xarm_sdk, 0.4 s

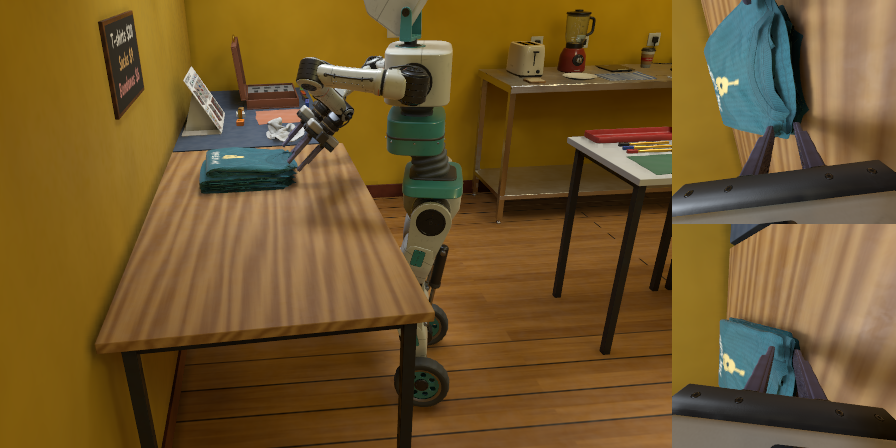R 542 -172 81, 66 23 -72, -68 -24 -70, 35. L 470 28 81, 66 23 -72, -68 -24 -70, 36. Base. Camera -17 1959 734, 16 -90 -41, -99 -17 -2
right.set_servo_cartesian([541.7, -171.8, 81.2, -135.8, 0.0, -70.8])
right.set_gripper_position(230)
left.set_servo_cartesian([470.0, 28.1, 81.1, -135.8, -0.2, -70.6])
left.set_gripper_position(239)
base.move(0.0, 0.0, 0.0)

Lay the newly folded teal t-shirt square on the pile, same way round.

right.set_servo_cartesian([527.4, -177.1, 86.8, -138.9, -0.3, -70.7])
right.set_gripper_position(257)
left.set_servo_cartesian([455.8, 23.6, 86.5, -139.1, -0.2, -70.6])
left.set_gripper_position(266)
base.move(-0.1, 0.0, 0.0)
